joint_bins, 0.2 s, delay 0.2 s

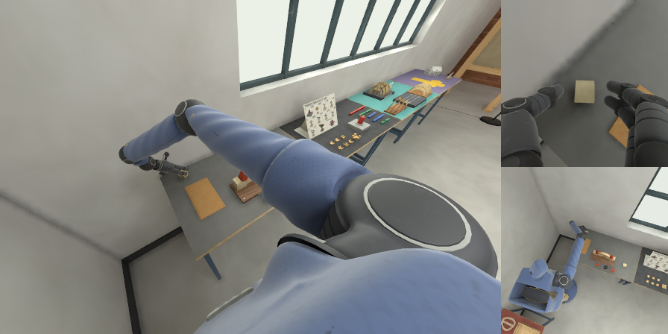R joints 85 4 -128 53 -71 -18 -65, 1012 -184 72, 33 -53 -78, -85 -52 0, 75, tips 0 -49 176, 15 48 178, -15 48 178. Torso joints 896. Base. Head -40 45. Camera 122 -55 875, 53 -45 -72, -64 -76 0

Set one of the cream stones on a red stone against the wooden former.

121 128 132 120 131 122 121 102 128 130 128 128 126 128 128 126 128 128 128 128 128 128 128
